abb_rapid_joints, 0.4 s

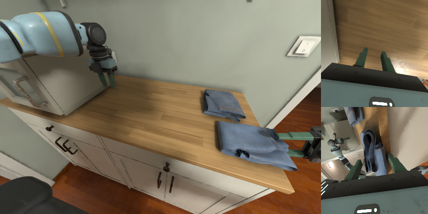R joints 71 51 -20 80 -57 91 -163, 538 -312 911, 2 93 -36, -1 -36 -93, 75. L joints -23 138 50 66 119 -89 14, 607 405 999, -1 1 -100, -1 -100 -1, 39. Torso joints 334. Base. Camera 220 25 1246, 75 22 -63, 29 -96 0
T_ROB_R: MoveAbsJ [70.5,51.3,-20.0,80.0,-56.6,90.6,-162.6], vmax, fine, tool0;
T_ROB_R: g_MoveTo 75.2;
T_ROB_L: MoveAbsJ [-22.9,138.4,50.4,65.7,118.8,-88.6,13.9], vmax, fine, tool0;
T_ROB_L: g_MoveTo 38.7;
Set_torso [333.8];
Set_base [0.0,0.0,0.0];

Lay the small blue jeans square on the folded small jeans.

T_ROB_R: g_MoveTo 63.2;
